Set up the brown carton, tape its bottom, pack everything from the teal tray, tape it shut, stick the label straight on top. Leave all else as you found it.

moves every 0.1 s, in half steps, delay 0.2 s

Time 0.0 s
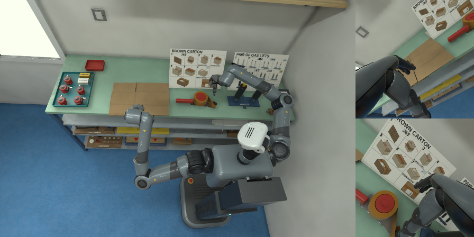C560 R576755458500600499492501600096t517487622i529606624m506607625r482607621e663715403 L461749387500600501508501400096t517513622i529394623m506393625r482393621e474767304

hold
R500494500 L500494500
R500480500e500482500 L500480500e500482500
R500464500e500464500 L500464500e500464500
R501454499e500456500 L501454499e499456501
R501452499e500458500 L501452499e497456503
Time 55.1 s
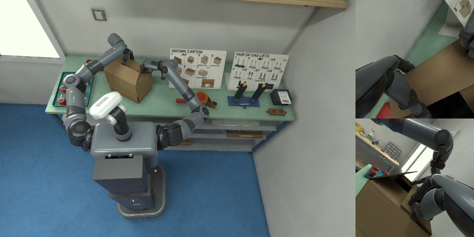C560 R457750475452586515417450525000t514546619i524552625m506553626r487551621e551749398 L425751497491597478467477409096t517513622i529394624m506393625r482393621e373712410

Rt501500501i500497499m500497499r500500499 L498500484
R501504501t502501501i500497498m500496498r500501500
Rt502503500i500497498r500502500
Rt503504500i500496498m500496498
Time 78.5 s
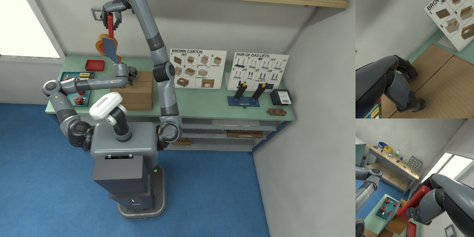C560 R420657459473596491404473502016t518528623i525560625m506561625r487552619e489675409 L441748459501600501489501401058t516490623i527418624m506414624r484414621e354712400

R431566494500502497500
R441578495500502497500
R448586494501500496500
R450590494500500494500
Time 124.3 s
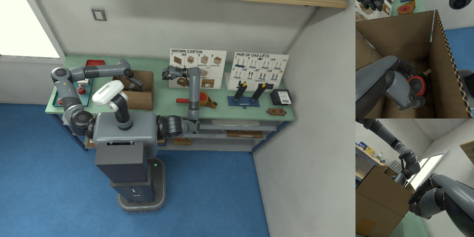C560 R493755470436577508424436510000t517541623i524552625m506550624r487551621e541776391 L444785451482587454412465468046t517485624i527421625m506423625r485428621e361710419

L501530499
L500516500
hold
Rt501503500
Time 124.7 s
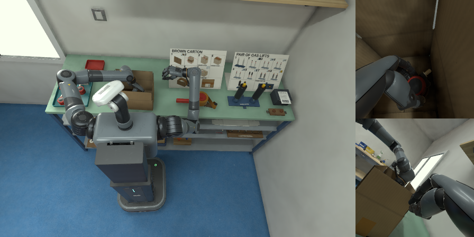C560 R493755470436577508424436510000t516540623i524552625m506550624r487551621e541777391 L445793451482587454412465468046t517485624i527421625m506423625r485428621e362714420

hold
Lt501487498i499509499m500505499
Lt500494500i500504500m500502500
Lt500501500i500499500m500499500
Li500499500m500499500r500499500
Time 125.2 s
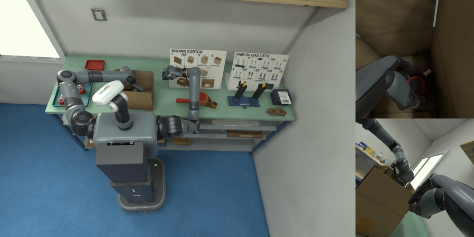C560 R493755470436576508424436510000t517541624i524552625m506550624r487551621e541777391 L445793451482587454412465467047t516485624i527420625m506423625r485428621e362714420

Rt500502499 Lt500501500i500498500m500498500r500497500
Lt500502500i500498500m500498500r500496500
Lt500505500i500495500m500495500r499494500
Lt500505500m500494500r499489500
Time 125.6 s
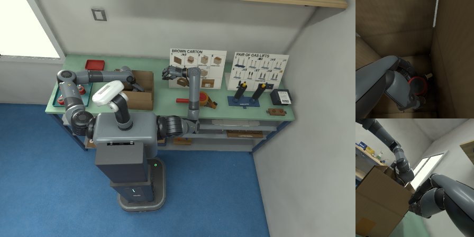C560 R493755470436576508424436510000t516540623i524552625m506550624r487551621e541777391 L445793451482587454412465467051t516487624i527418625m506421625r485426621e362714420

Li500498500
hold
Rt501503499 L499498499t501500500
L497480500
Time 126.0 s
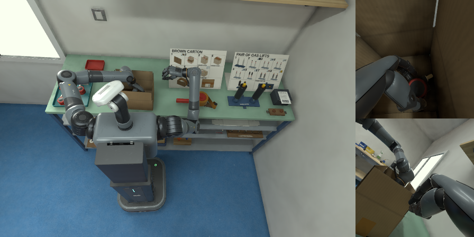C560 R493755470436576508424436510000t516540623i524552625m506550624r487551621e541777391 L445793451482587454412465467060t516492624i527415625m506415625r484415621e362714420

L496456501
L486432503
L472418503e474460481
L458414506e473454476
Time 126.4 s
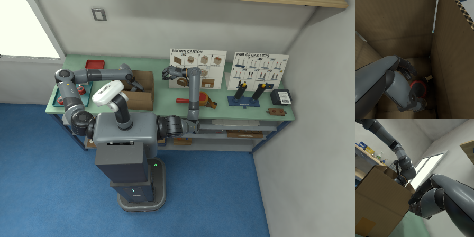C560 R493755470436576508424436510000t517541623i524552625m506550624r487551621e541777391 L443784452482587454412465467060t517491624i527415625m506415625r484415621e359710418

L445416508
Rt500502499 L441416509
L439418511
L436420511499500501500
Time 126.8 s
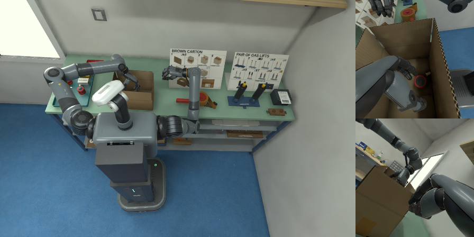C560 R493755470436576508424436510000t517540623i524552625m506550624r487551621e541776391 L430762453482588455412466467060t517491624i527415625m506415625r484415621e352701411

L434422511
L428428514
Rt501503500 L422436514500498500500e477478466
L414454514503496500500e474480461
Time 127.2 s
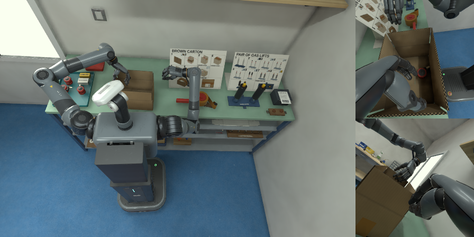C560 R493755470436576508424435510000t516540623i524552625m506550624r487551621e541776391 L417748455482588455412465467060t517491624i527415625m506415625r484415621e346696404

L408472514506494500500
L407498512507492498500
L408522514507490498500
L410540515507492498500
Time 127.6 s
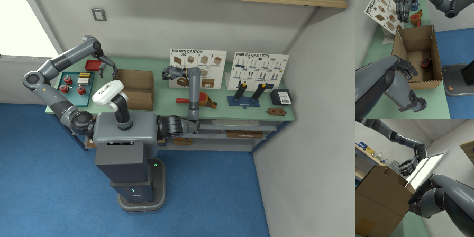C560 R493755470436576508424435510000t517540624i524552625m506550624r487551621e541776391 L397741458485590458413468462060t517491624i527415625m506415625r484415621e339694394

L414552514508492500500
L415556512508492500500
Rt500502499 L417556511507492498500e484510473
L417558511507492498500e488508480
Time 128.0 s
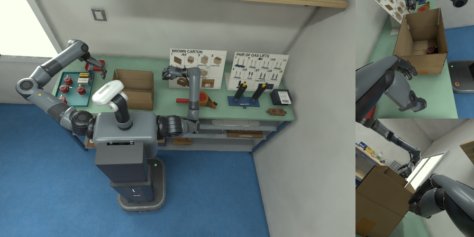C560 R493755470436576508424436510000t517540624i524552625m506550624r487551621e541776391 L378752461489592463416471454060t517491624i527415625m506415625r484415621e334698387

L415558512508492500500
L415558512508492500500
L417556511507492498500
L417556511507492498500
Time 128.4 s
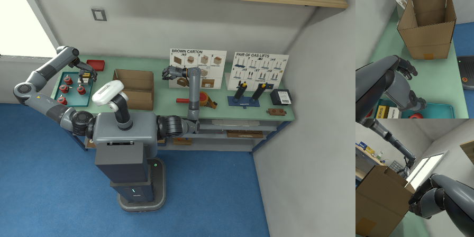C560 R493755470436576508424436510000t516540623i524552625m506550624r487551621e541776391 L359765464492594467419475447060t517491624i527415625m506415625r484415621e331701383

Rt501503499 L418556512508492500500
L429550509508494500500
L446538506506496500500
L470520505
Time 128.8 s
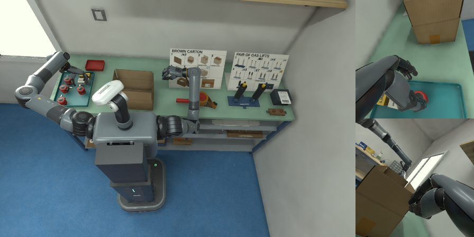C560 R493755470436576508424436510000t517540623i524552625m506550624r487551621e541776391 L340778467495596473422479441060t517491624i527415625m506415625r484415621e330706383

L490506502
hold
hold
L504520504t500501500i500499500m500499500r500499500e504500510
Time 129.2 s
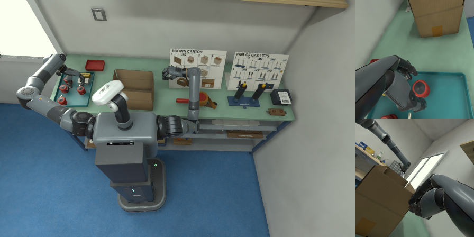C560 R493755470436576508424436510000t517540623i524552625m506550624r487551621e541776391 L337780467495596473423479440060t517491624i527415625m506415625r484415621e330708384

L507544510
L506552508
L503550503
L501542501
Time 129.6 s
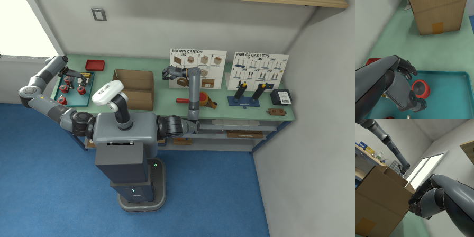C560 R493755470436576508424436510000t517540623i524552625m506550624r487551621e541776391 L338788469495596473423479440061t517492624i527414625m506414625r484414621e331710387

Rt500502499 L501532499
L501518499
hold
hold
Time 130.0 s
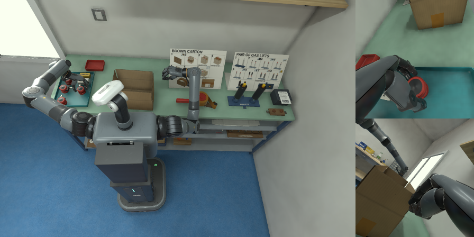C560 R493755470436576508424436510000t516540623i524552625m506550624r487551621e541776391 L338795469495596473423479440061t517492624i527414625m506414625r484414621e332713388

L500500500
Lt500498500i500501500m500503500r500503500
Rt501503500 Lt500495500i500504500m500505500r500505500
hold
Lt500496500i500504500m500505500r500505500
Lt500496500i500504500m500506500r500505500
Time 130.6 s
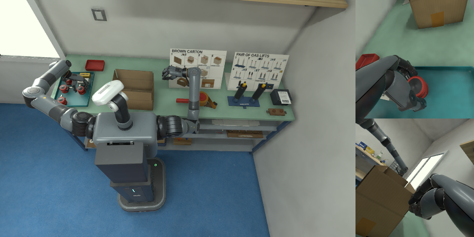C560 R493755470436576508424436510000t517540623i524552625m506550624r487551621e541776391 L338795469495596473423479440054t517488624i527418625m506418625r484419621e332713388

Lt500496500i500505500m500506500r500505500
Lt500501500i500505500m500501500r500505500
Li499506500r500505500
Li499506500r500505500
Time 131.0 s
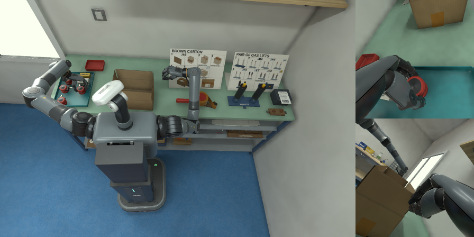C560 R493755470436576508424436510000t517540624i524552625m506550624r487551621e541776391 L338795469495596473423479440047t517486624i526422625m506423625r485424621e332713388

Rt500503499 Li499506500r500505500
Li499507500r500505500
Lt500495499i500502499m500502499r500503500
Lt500487499i500504499m500504499
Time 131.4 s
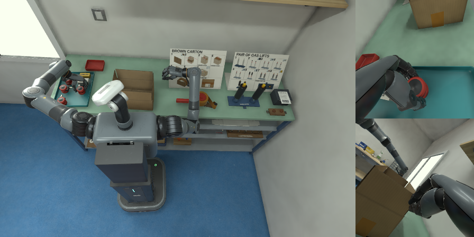C560 R493755470436576508424436510000t516541623i524552625m506550624r487551621e541776391 L338795469495596473423479440048t517490624i526429625m506422625r485429621e332713388

Lt501481498i500506498m500505499
L503494500t501482498i499508498m500504499
L514478497t501482498i499510498m500505499r500504500
L527456495i499511498
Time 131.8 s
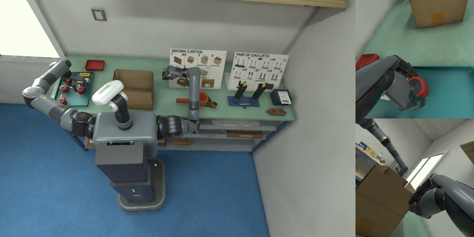C560 R493755470436576508424436510000t516541623i524552625m506550624r487551621e541776391 L339794469495596473423479440043t517486623i526428625m506424624r485428621e332713388

L548438494500498500500r500505499
L568428491i499510498
L576426491497494500500
Ri500498499 L578426492496488499500e500466486
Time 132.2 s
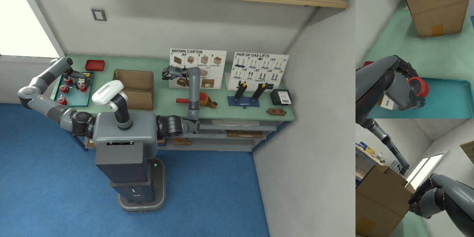C560 R493755470436576508424436510000t516541623i524552625m506550624r487551621e541776391 L349782467495596473423479440043t517486624i526429625m506425624r485429622e330707383

Rt500502499 L578428492493486499500e503466489
L578428489491486497500
L578426489491484497500
L576426491493484499500
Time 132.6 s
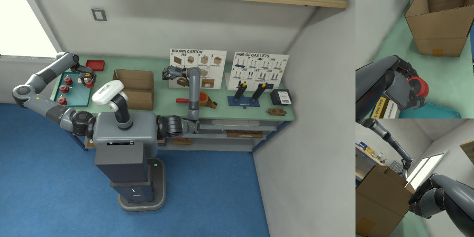C560 R493755470436576508424436510000t516540623i524552624m506550624r487551621e541776391 L366766465499595469429477433043t517486624i526429625m506425624r485429621e331700381

L578426492493486499500
L578428492494484497500
L578430492493484499500
Rt501503499i500497499 L581436492493484499500e516476518
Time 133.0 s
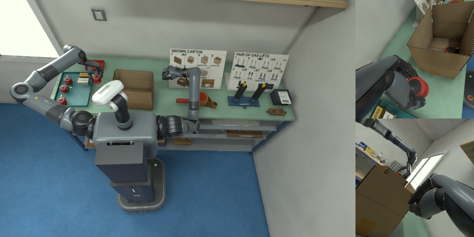C560 R493755470436576508424436510000t516540623i524552624m506550624r487551621e541776391 L386748463505593463439474426043t517486624i526429625m506425624r485429621e332696382

L588452490493484499500
L593468488493482499500
L600486486491480497500
L605496487491480497500
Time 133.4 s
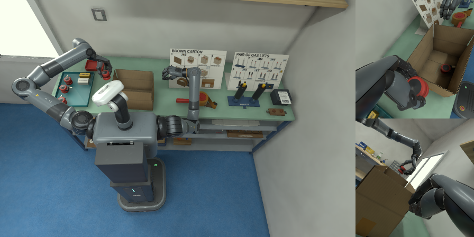C560 R493755470436576508424436510000t517540623i524552624m506550624r487551621e541776391 L403739461510591459447470421043t517486624i526429625m506425624r485429621e336692387

L605500487491480497500e532486542
L605502487493482499500
L606502486496488499500
L606502486499492499500
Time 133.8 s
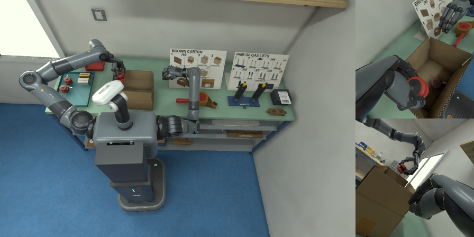C560 R493755470436577508424436510000t517540623i524552624m506550624r487551621e541776391 L427739458517588455458465416043t517486624i526429625m506425624r485429621e343689397

Ri500498500 L605502487e553488549
L603506486e557486547
L585522488e550496540
Ri500497499 L564544489
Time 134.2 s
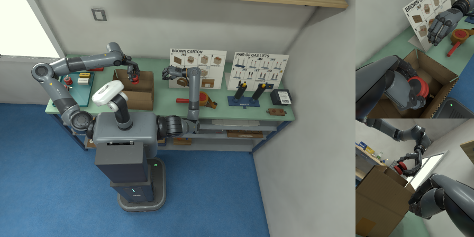C560 R493755470436577508424436510000t517540623i524552625m506550624r487551621e541776391 L453740455519587455461464415043t517486624i526429625m506425624r485429621e355687408

L535572495
L510594498
L499604499e502538516
L499608499e504536516
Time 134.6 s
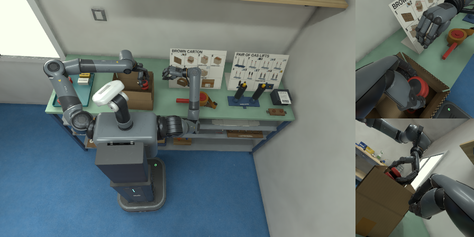C560 R493755470436576508424436510000t517540623i524551625m506550624r487551621e541776391 L460757454519587455461464415043t517486624i526429625m506425624r485429621e360692414

L499608499
Ri500498499 L499606499501500499500
L499598499
L497584500
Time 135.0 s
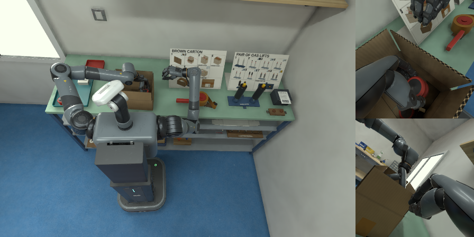C560 R493755470436576508424436510000t517540623i524551625m506550624r487551621e541776391 L461778454519587455461464415043t517486624i526429625m506425624r485429621e362702418

L497560500e509528508
L499536499
L499516499
L499506499500500500500
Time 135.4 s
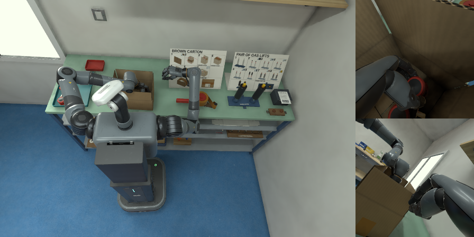C560 R493755470436576508424436510000t517540623i524552625m506550624r487551621e541776391 L460792454519587455461465415043t517486624i526429625m506425624r485429621e364709420

hold
hold
Lt500487499i500507499m500503500r500503499
Lt500496500i500502500m500501500r500501500
Lt500501500i500499500m500499500r500499500
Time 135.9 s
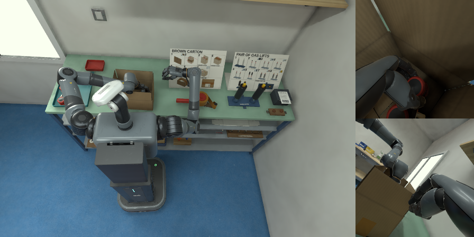C560 R493755470436576508424436510000t517540623i524552625m506550624r487551621e541776391 L460793454519587455461465415043t517486624i526429625m506425624r485429621e364709420

Lt500501500i500499500m500499500r500499500
Lt500501500i500498500m500498500r500498500
Lt500502500i500498500m500497500r500497500
Lt500505500i501493500m500494500r499493500
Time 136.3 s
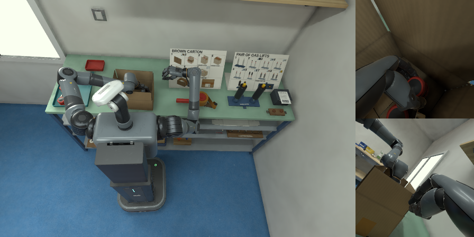C560 R493755470436576508424436510000t517540623i524552625m506550624r487551621e541776391 L460793454519587455461465415047t517489624i526427625m506423625r485427622e364709420

Lt500507500i501486500m500491500r499489500
Lt500505500i501489500m500494500r499488499
Lt500501500i501495500r499493499
L497496500t500497500
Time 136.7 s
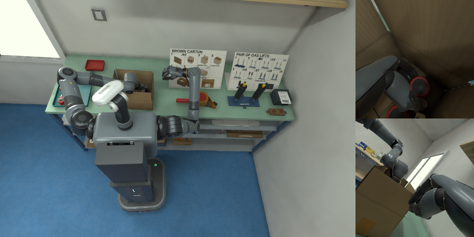C560 R493755470436576508424436510000t517540623i524552625m506550624r487551621e541776391 L460793454520587455461465415063t517494624i527415625m506415625r484417621e364709420

L497474500
L500444500
L500418500
L500400500e490448485
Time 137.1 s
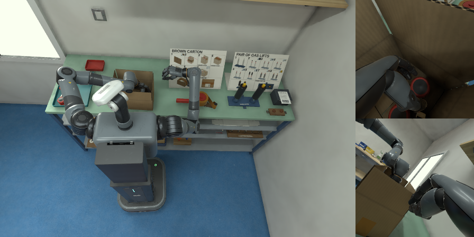C560 R493755470436576508424436510000t517540623i524552625m506550624r487551621e541776391 L460787454520587455461465415061t517492624i527415625m506415625r484414621e362706419

L500392500e493444482
L500392500e497450483
L500392500e497456483
L496396501e496460482
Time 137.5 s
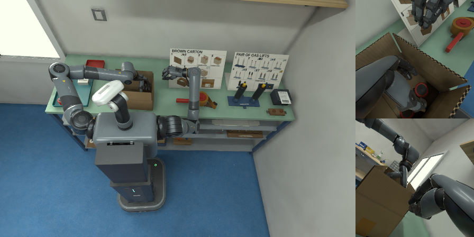C560 R493755470436576508424436510000t517540623i524552625m506550624r487551621e541776391 L460764454520587455461465415060t517492624i527415625m506415625r484414621e360695415

L476412499
L455434498
L426460495
L404482493
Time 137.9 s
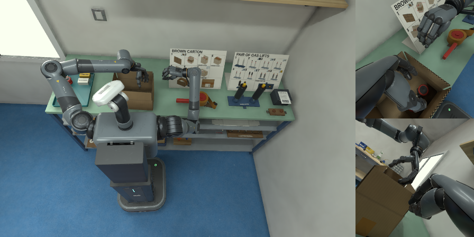C560 R493755470436576508424435510000t517540623i524552625m506550624r487551621e541776391 L455744453520587455461465415060t517492624i527415625m506415625r484414621e356688410

L394492491
L392492490e441502431
L394492491e450500429
L394494491499502501500e457504430
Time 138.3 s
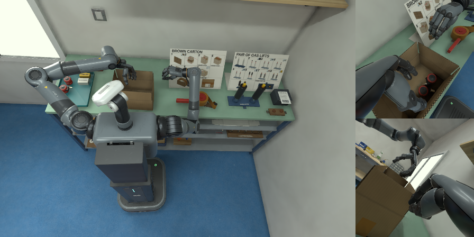C560 R493755470436576508424436510000t517540623i524552625m506550624r487551621e541776391 L433741452520587456461466415060t517492624i527415625m506415625r484414621e342689395

L394498491501508504500e462508433
L392502493504516504500e468510438
L395510493507520504500e474508441
L399520491510522504500
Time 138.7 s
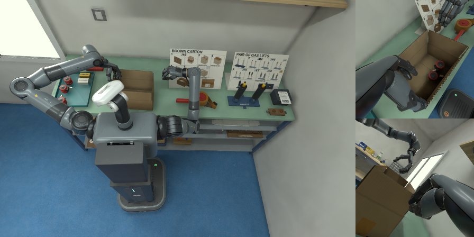C560 R493755470436576508424436510000t517540623i524552625m506550624r487551621e541776391 L409740449516589457456467416060t517492624i527415625m506415625r484414621e333691380

Ri500497499 L401530490510522504500
L402538491509522506500
L402542491509524506500
Ri500498499 L405542491510524504500
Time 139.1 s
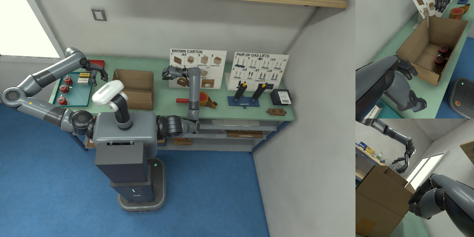C560 R493755470436576508424436510000t517540623i524551625m506550624r487551621e541776391 L386747447506592462444472422060t517492624i527415625m506415625r484414621e329693368

L405542491510522504500
L405542491510522504500
L404542490510522504500
L405542491509522506500
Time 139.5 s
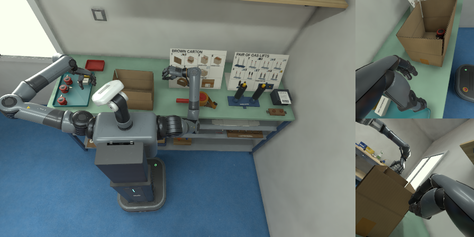C560 R493755470436576508424436510000t517540623i524552625m506550624r487551621e541776391 L364756446497595469432476431060t517492624i527415625m506415625r484414621e328694360

L405544491509522506500
L404544490510522504500
L404542490510522504500
L404542490510522504500
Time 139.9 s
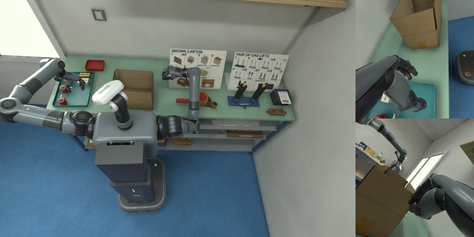C560 R493755470436576508424436510000t517540623i524552625m506550624r487551621e541776391 L339767443489597479421478443060t517492624i527415625m506415625r484414621e327695357

L404544490510522504500
Ri500497499 L408542491510522504500
L422534494507518504500
L439526494507514504500
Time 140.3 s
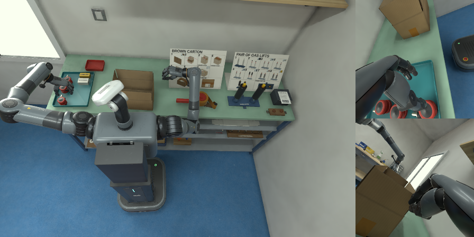C560 R493755470436576508424436510000t517540623i524552625m506550624r487551621e541776391 L318777441483598488413480455060t517492624i527415625m506415625r484414621e327697359

L467514496
Ri500498499 L490504499501502501500
hold
L503498500
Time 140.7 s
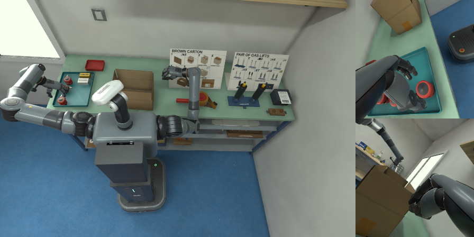C560 R493755470436576508424436510000t517540623i524552625m506550624r487551621e541776391 L312779441481598491411480458060t517492624i527415625m506415625r484414621e327699361

L501502501t500504500i500496500m500496500r500497500
L500522503
L500544503
L500552503
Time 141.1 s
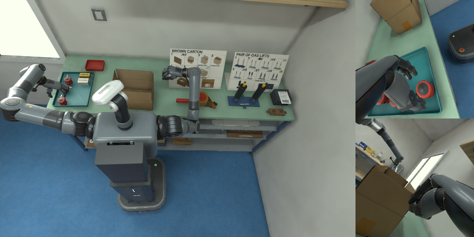C560 R493755470436576508424436510000t517541623i524552624m506550624r487551621e541776391 L312781441481598491411479458066t517494624i527412625m506412625r484412621e327699362

L499552501
L500544500
L501534499
L500518500
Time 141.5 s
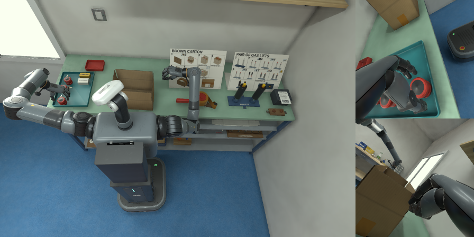C560 R493755470436576508424436510000t517541623i524552624m506550624r487551621e541776391 L312793442481598491411479459068t517495624i527411625m506411625r484412621e326703366

hold
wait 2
Lt500496500i500503500m500505500r501505500
hold
Lm500505500r501505500
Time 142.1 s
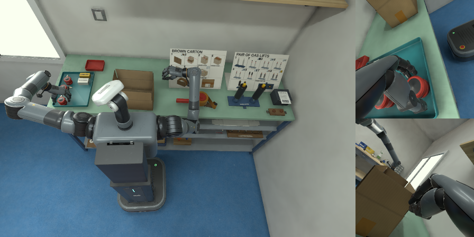C560 R493755470436576508424436510000t517541623i524552624m506550624r487551621e541776391 L312795442481598491411479458067t517495624i527412625m506412625r484412621e326704366

Lt500497500i500503500m500505500r500505500
Lt500497500i500503500m500505500r500505500
Lt500497500i500503500m500505500r500505500
Lt500497500i500504500m500505500r500505500
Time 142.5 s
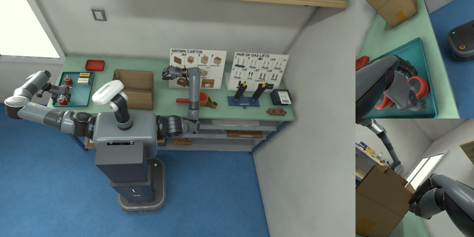C560 R493755470436576508424436510000t517541623i524552624m506550624r487551621e541776391 L312795442481598491411479458058t517491624i527415625m506418625r484418621e326704366

Lt500496500i500504500m500505500r500505500
Lt500496500i500504500m500505500r500505500
Lt500496500i500505500m500505500r500505500
Lt500501500i500505500m500501500r500505500
